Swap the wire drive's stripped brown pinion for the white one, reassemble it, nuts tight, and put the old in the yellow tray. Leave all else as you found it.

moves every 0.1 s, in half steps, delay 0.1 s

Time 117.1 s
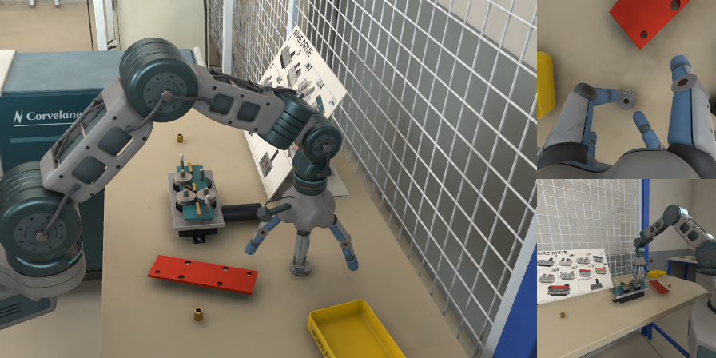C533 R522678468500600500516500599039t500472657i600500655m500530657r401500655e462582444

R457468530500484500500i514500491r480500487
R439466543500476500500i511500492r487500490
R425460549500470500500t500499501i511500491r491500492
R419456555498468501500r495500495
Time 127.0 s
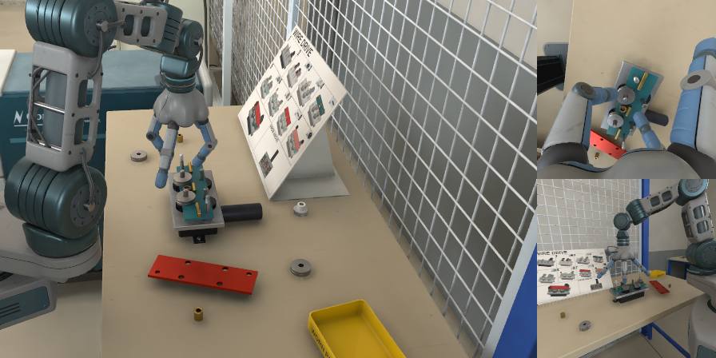C533 R460659517500600500598500479043t500469657i624500638m500531657r376500638e431566456

R500536500
R500520500
R500510500
hold
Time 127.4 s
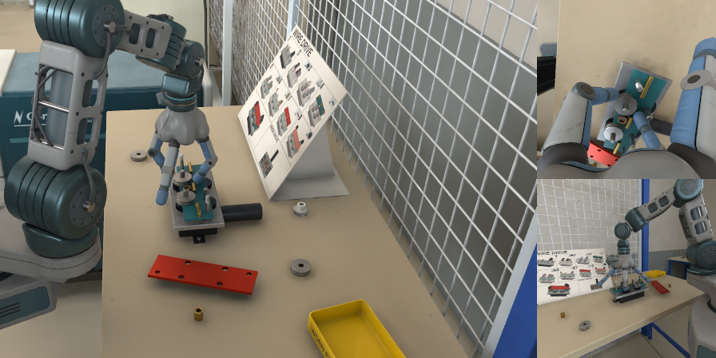C533 R460667516500600500598500478043t500469657i624500638m500531657r376500638e433567459

hold
Rt500504500m500496500
hold
Rt500504500
Rt500499500m500496500
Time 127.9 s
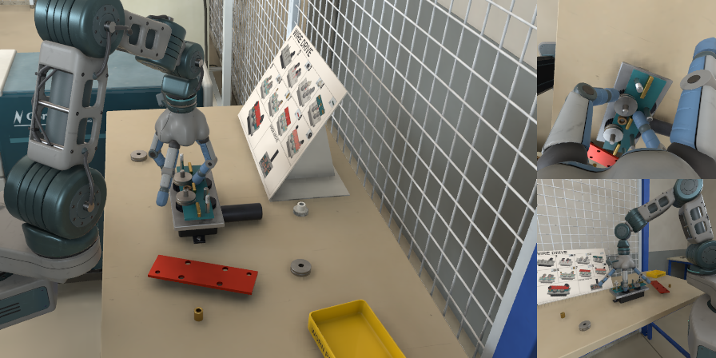C533 R460668516500600500598500479038t500471657i624500638m500528657r376500638e433567459

R500502500t500502499m500498499
Rt500506498i498500502m500492497r502500501
Rt500510496i494500505m500487494r505500505
Rt500510496i493500506m500486494r507500506
Ri493500506r507500505
Ri493500505r507500505
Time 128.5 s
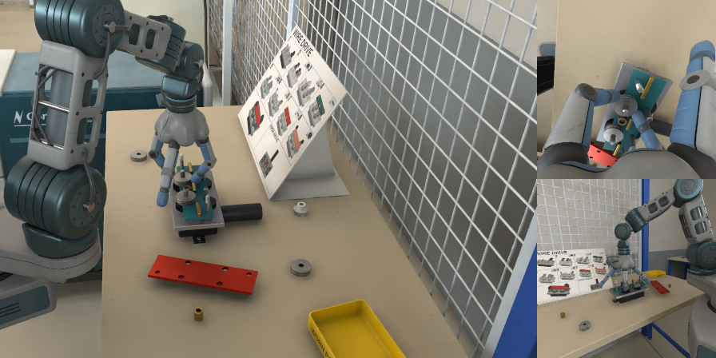C533 R460668516500600500598500479034t500473657i619500642m500526657r380500642e433567459

Ri493500505r507500505
Ri493500505r507500505
R500500500i493500505r507500505
R500496500i493500505r507500505
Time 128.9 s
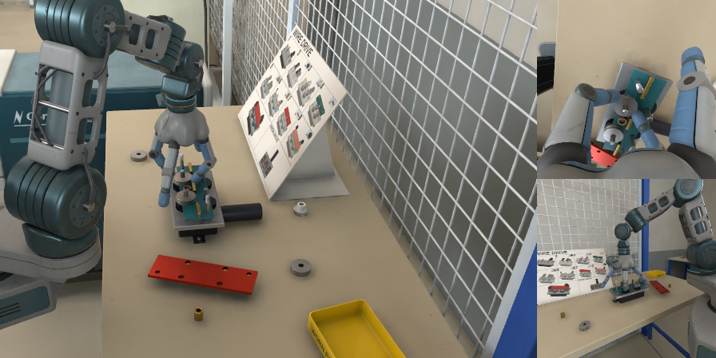C533 R460668516500600500598500479034t500473657i611500648m500526657r389500648e433567459

R500490500r507500504
R500480500i498500501r506500503
R500474500i502500498r503500502
R500470500i503500498r504500502
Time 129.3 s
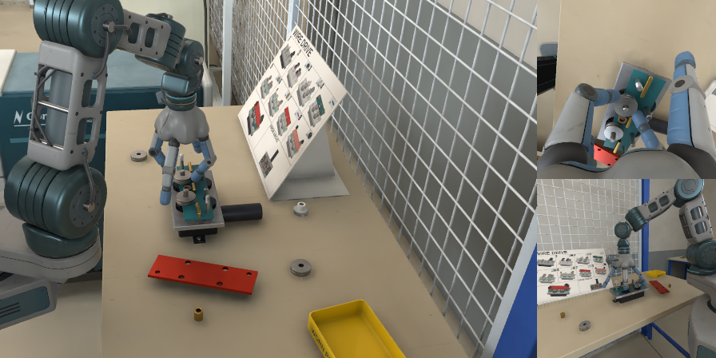C533 R460666516500600500598500479034t500473657i605500653m500526657r397500653e432567459

R500466500i499500501r504500502
R497466499i496500502r501500500
R490468499i498500501r501500500
R475482496498496501500i501500499r502500501
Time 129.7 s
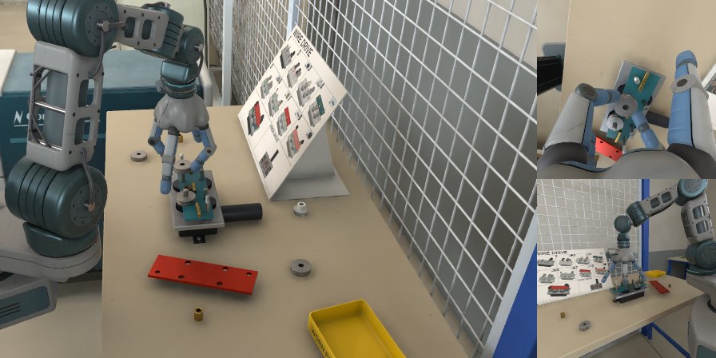C533 R460659516500600501598500479034t500473657i606500652m500526657r401500655e431565456

R459500494498494501500i498500501
R438520490500492500500
R425534487500490500500
R422552486500490500500
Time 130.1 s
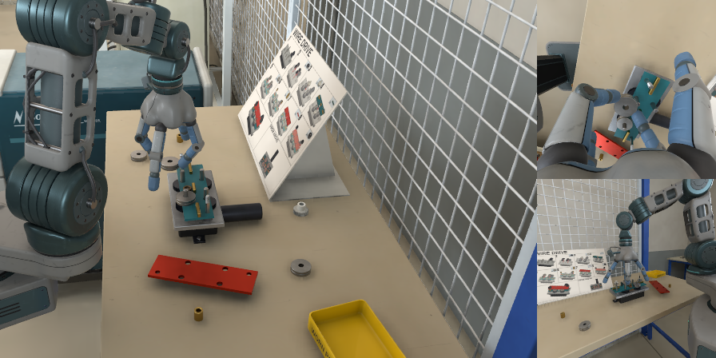C533 R451659515500600500598500482034t500473657i604500653m500526657r402500656e428564453

R427566487500490500500e490506506
R437566488500492500500e490510515
R447558489501494502500e493510520
R464550494501496502500i498500501m500486494e496508525
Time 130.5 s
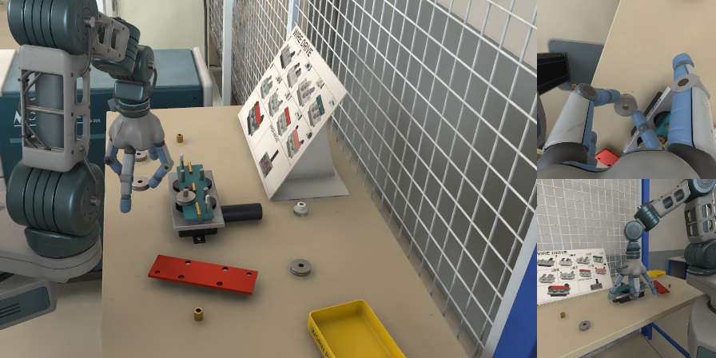C533 R436671512501600500599499489034t500473657i602500654m500526657r403500656e425565454

R480546498e499510526
R492536498500498500500
R499528498
R502518499
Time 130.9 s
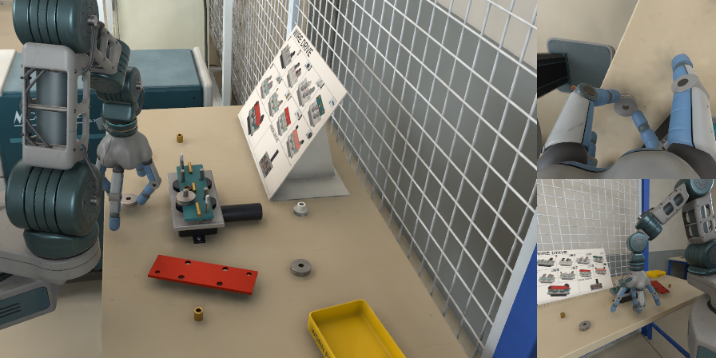C533 R431681511500600500600500491034t500473657i601500655m500526657r403500656e425567459

R500512500t500507498m500489496
Rt500502499m500496499
R500500500t500499500m500501500
Rt500498500m500502500
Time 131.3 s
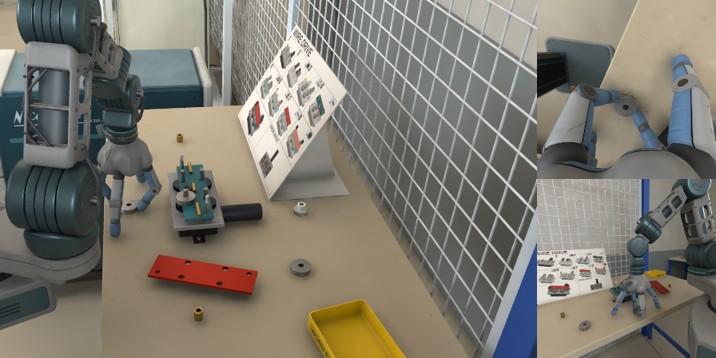C533 R431684511500600500600500491035t500473657i601500655m500527657r403500656e425567461

hold
hold
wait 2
R500488500
R500474500
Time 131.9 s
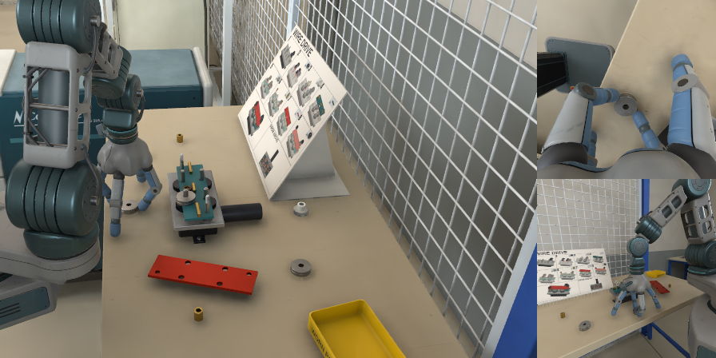C533 R431684511500600500600500491039t500471657i601500655m500529657r403500656e425567461

R503462498500498500500i502500499r498500499
R511458496500494500500t500499500i512500492m500501500r486500492
R526458489500484500500i514500491r480500488
R541462483498472501500t500498500i514500490m500502500r480500487
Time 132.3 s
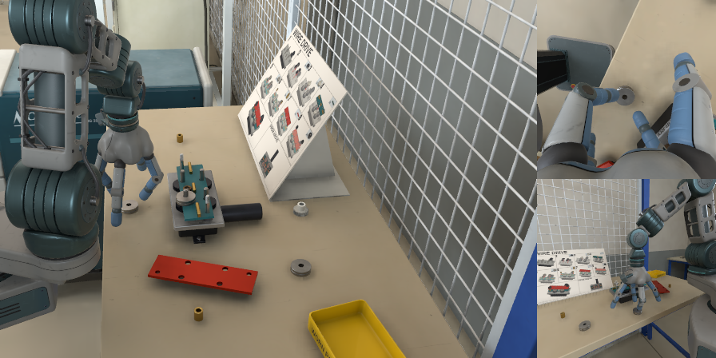C533 R433676511500600500600500495040t500471657i606500651m500529657r396500653e425566456

R552462481498466501500i512500491
R556460481500464500500i510500492r492500493
R555460479500464500500r495500495
R554460477500464500500i504500496r496500496
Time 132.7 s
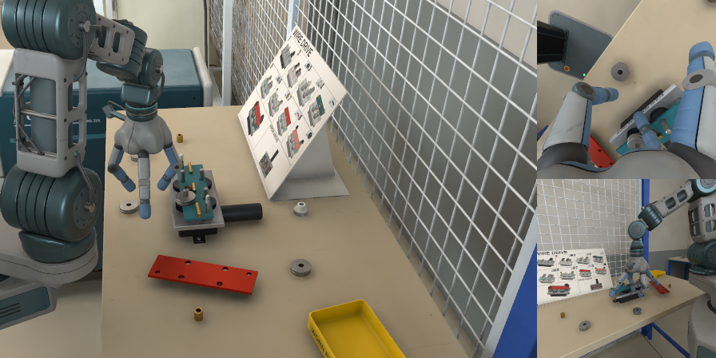C533 R443667507500600500598500520043t500469657i621500641m500531657r379500641e426564449

R554468477499464498500
R555474479499466498500i502500499
R555480479499466498500
R555484479500466500500
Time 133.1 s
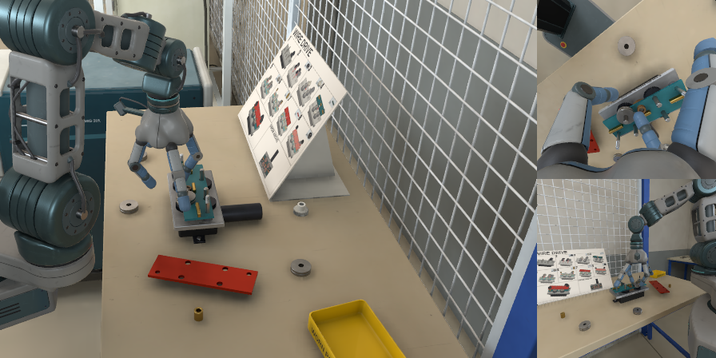C533 R455661502500600500590500544043t500469657i624500638m500531657r376500638e426564444

R544490483500472500500
R532498488499480498500
R518514494499488498500
R506530499
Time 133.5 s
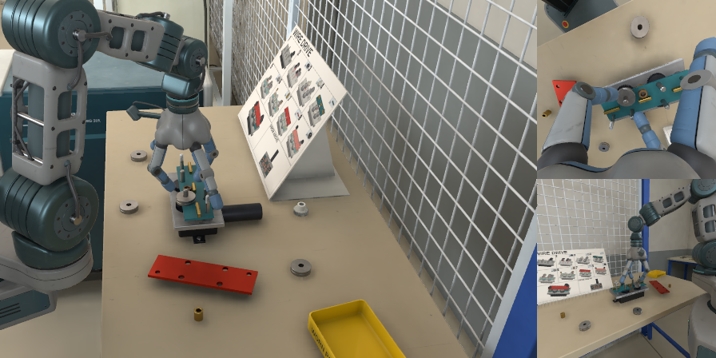C533 R463659499500600500580500560043t500469657i624500638m500531657r376500638e428564443

R500536500
R498534501
R500524500
R500514500
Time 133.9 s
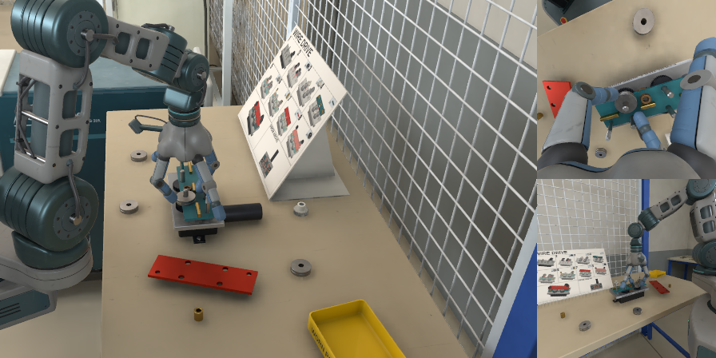C533 R464666499500600500579500561043t500469657i624500638m500531657r376500638e430565446

R500506500
hold
Rm500500501
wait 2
Rt500504500m500495500
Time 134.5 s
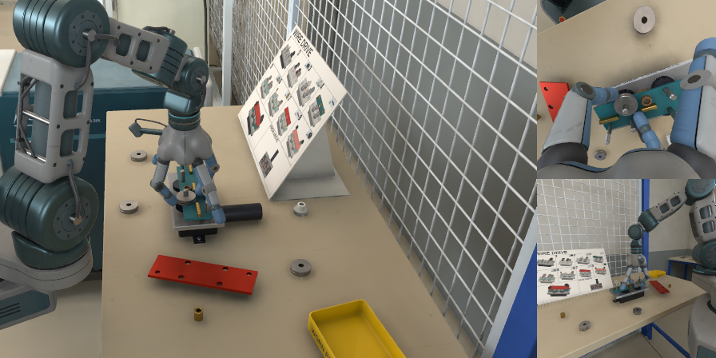C533 R464667499500600500579500561043t500469657i624500638m500531658r376500638e430565447

hold
Rm500495500
Rt500498500m500495500
Rt500502499m500496498r500500501
Rt500507498i497500503m500490496r503500503
Rt500511496i493500506m500486493r507500506
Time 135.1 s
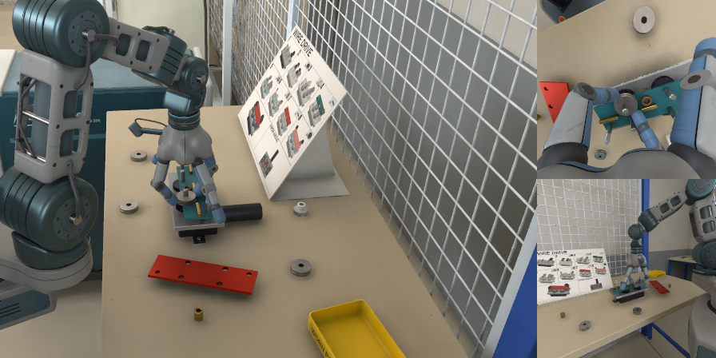C533 R464667499500600500579499561037t500470657i624500638m500526658r376500638e430565446

Ri493500506
Rt500510496i493500506m500485494r507500505
Ri493500505m500486494r507500505
Ri493500505r507500505
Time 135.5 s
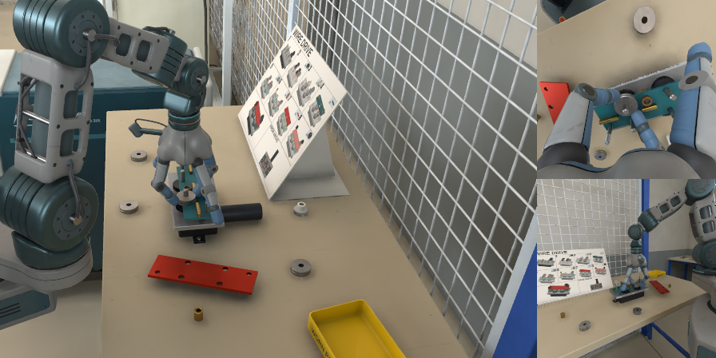C533 R464668499500600500579500561034t500473657i617500644m500526657r383500644e430565447

Ri493500505r507500505
R500498500i493500505r507500505
R500494500i493500505r507500504
R500486500i495500503r507500504
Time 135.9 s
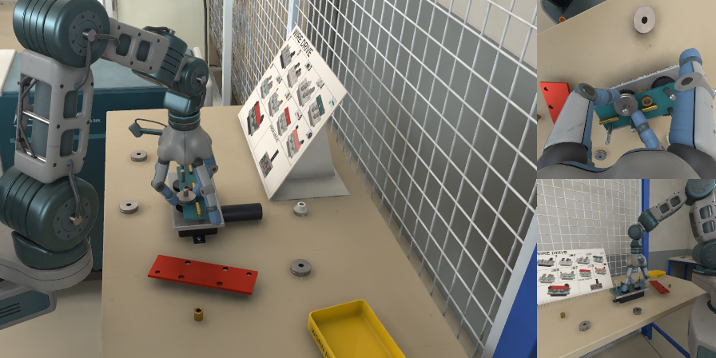C533 R464668499500600500579500561034t500473657i609500650m500526657r391500650e430565447

R500476500i499500500r507500504
R500470500i502500499r507500504
R500466500i499500500r506500503
R499464503500498500500
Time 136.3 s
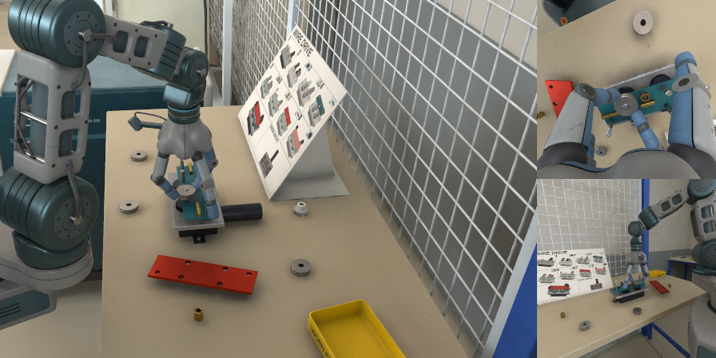C533 R464663499500600500579500561034t500473657i606500652m500526657r399500654e429565445

R494462506500496500500i499500501
R484470516498488501500i497500502
R471484529498476501500
R462494541500468500500i501500499
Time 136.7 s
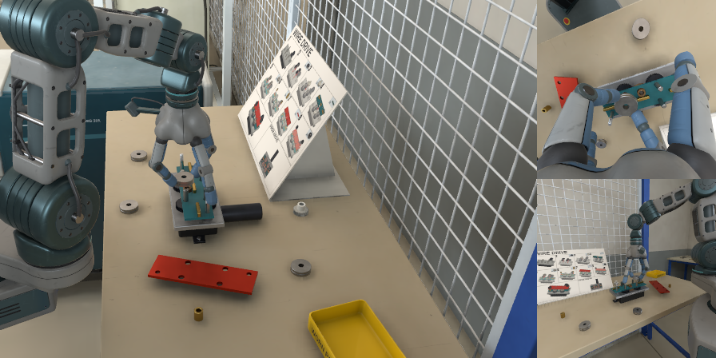C533 R462656500500600500577500564034t500473657i605500653m500526657r403500656e427564443

R458498546500464500500
R456498547500462500500i501500499
R454500548500462500500i498500501
R454500548500462500500
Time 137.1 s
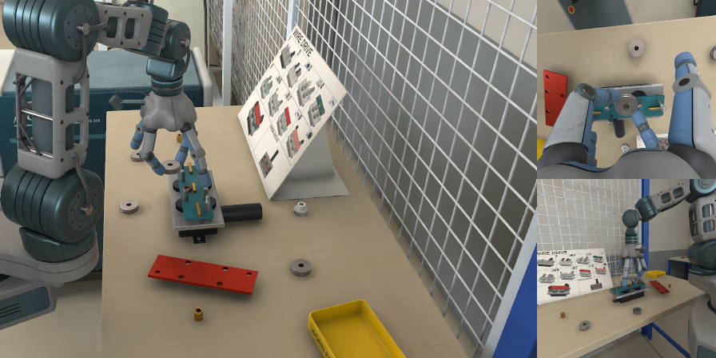C533 R454655509500600500558500581034t500473657i605500653m500526657r403500656e427564448

R454498548501462502500i496500502
R454498548501462502500
R455500545500462500500
R455500545500462500500i498500501
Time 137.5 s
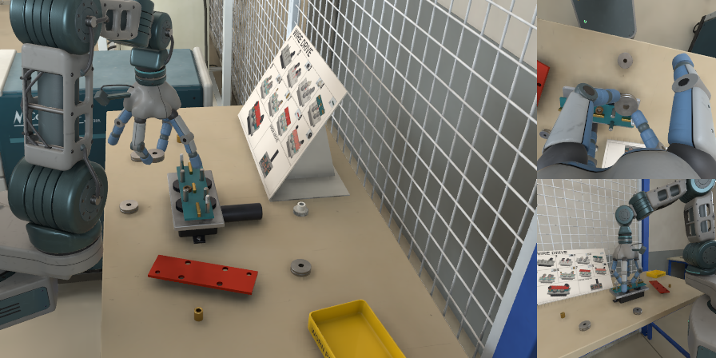C533 R444655519500600500533500594034t500473657i601500654m500526657r403500656e427564454

R454500548500462500500
R458502543500466500500
R466504537503472501500
R474518527503478501500
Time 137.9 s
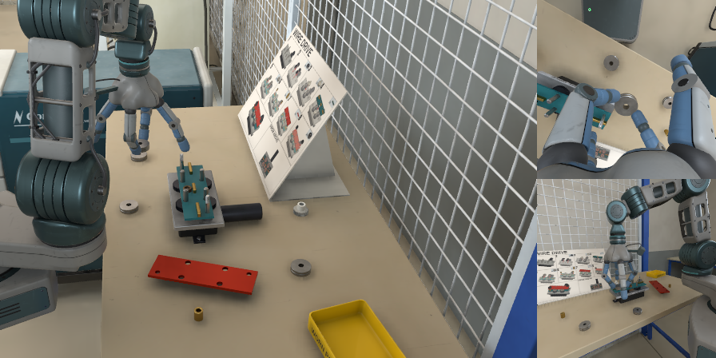C533 R435655528500600499509501600034t500473657i600500655m500526657r403500656e426565462

R481538518500484500500
R484562516500488500500e501520537
R484582516500488500500
R488586512502488499500
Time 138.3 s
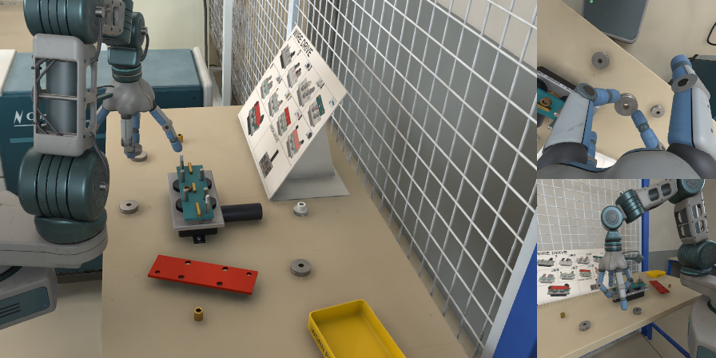C533 R430663534500600500493500600034t500473657i600500655m500526657r403500656e425567469

R492578510502492499500
R496562505501496502500
R497542499
R500526500
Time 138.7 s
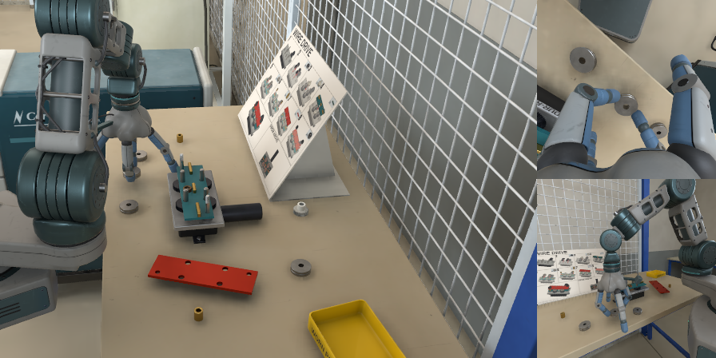C533 R428680536500600500487500599034t500473657i600500655m500526657r403500656e425572478

R500516500502500499500
R502510499t500505498i499500500m500493497
Rt500499500i499500500m500499500
Rt500498500i501500500m500502500
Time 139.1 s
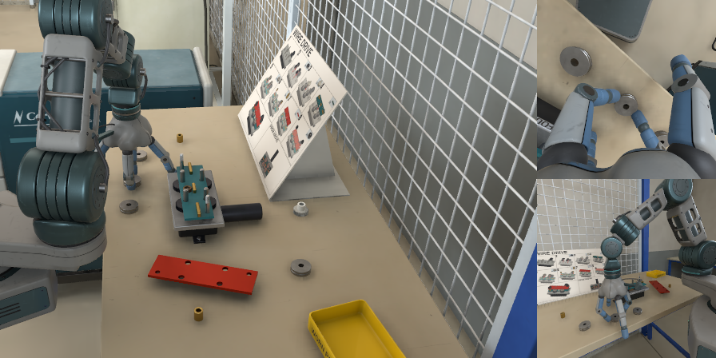C533 R428684536500600500487500599034t500473657i599500655m500526657r403500656e425573480

R500500500t500498500i501500500m500502500
hold
hold
Rm500501500
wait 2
R500486500
R500470500t500503501i524500483m500497501r473500482
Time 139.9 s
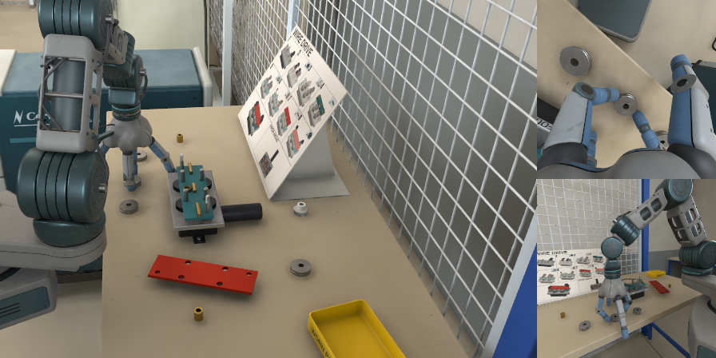C533 R428684536500600500487500599039t500470657i600500655m500528657r403500656e425573480

R505454497
R511442491t500504500
R520436486t500504499i507500494m500494498r492500494
R526438482498498501500t500502500i503500497m500499500r497500497
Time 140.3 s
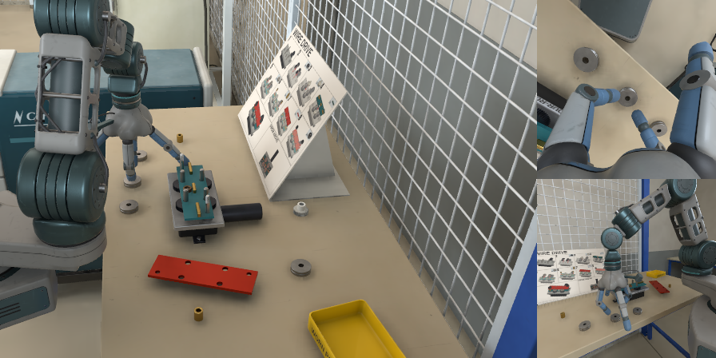C533 R429675535500600501487499599034t500473658i621500641m500526658r379500641e425570475

R535450477
R543460470499498498500
R555460460499496498500
R566454451500494500500m500501500
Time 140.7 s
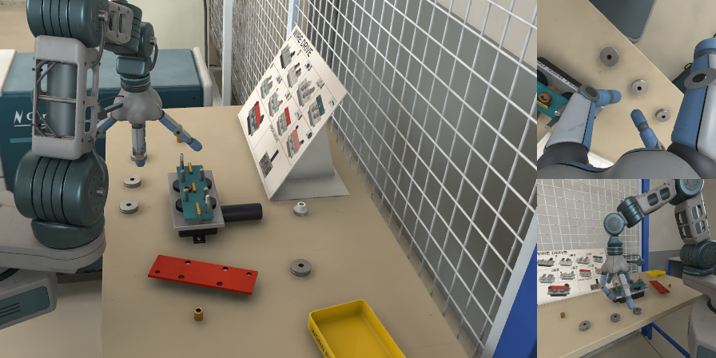C533 R436664531500600500485500599031t500475658i624500638m500524658r376500638e427567466

R575450446
R577450445498496501500
R577466445497496499500
R576486448499496498500
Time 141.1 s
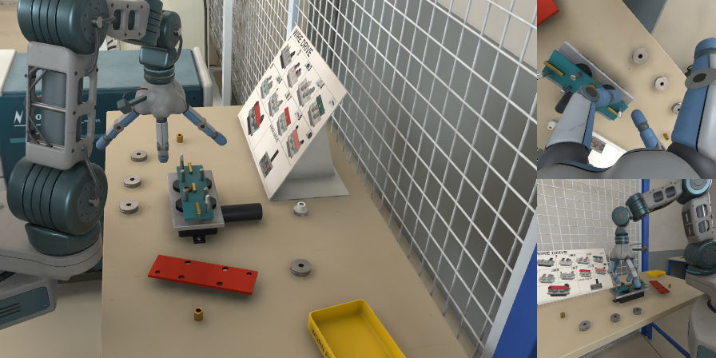C533 R451654520500600501482499598031t500475658i624500638m500525658r376500638e428565455

R566508454499496498500
R552526462500496500500
R532548476
R514560489
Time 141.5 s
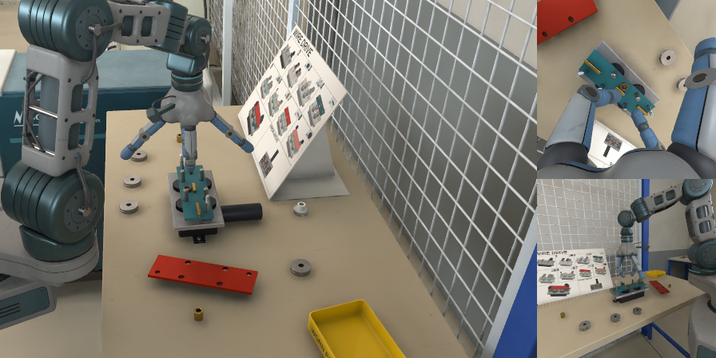C533 R465654510500600500478500598031t500475658i624500638m500525658r376500638e431565451

R503556498499500498500
R500544500
R500528500
R500516500
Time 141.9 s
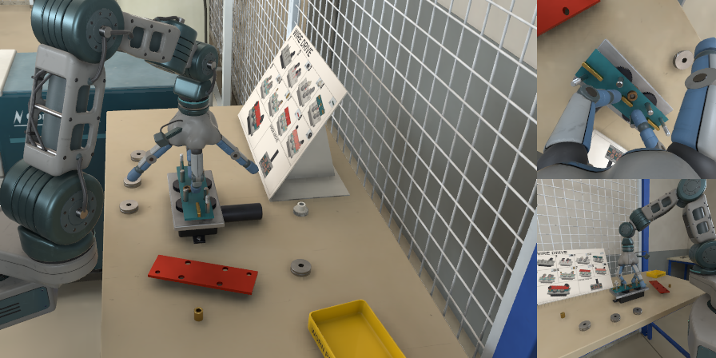C533 R467666509500600500478500598032t500475658i624500638m500525658r376500638e434567454

hold
hold
Rt500505500m500495500
hold
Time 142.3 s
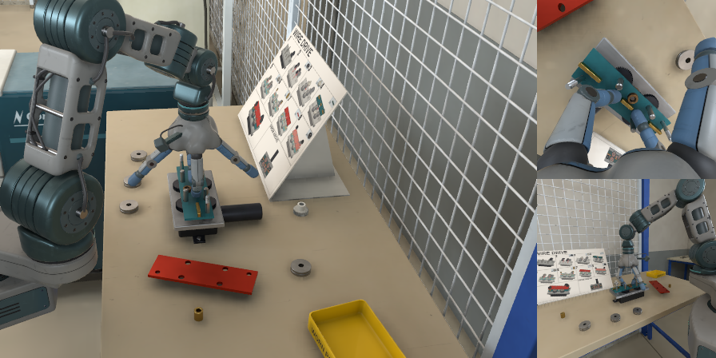C533 R467667509500600500478500598031t500475658i624500638m500525657r376500638e434567455

Rt500505500m500495500
Rt500501500m500499500
Rt500504498i498500502m500494497r501500501
Rt500508496i496500504m500489494r504500504
Rt500510495i493500506m500486493r507500506
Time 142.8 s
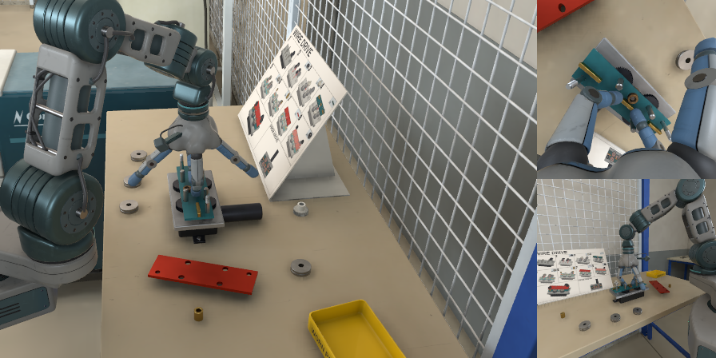C533 R467667509500600500478500598024t500479658i623500639m500522657r376500638e434567455

Rt500509496i493500505r507500506
Ri493500505r507500506
Ri493500505r507500505
Ri493500505r507500505
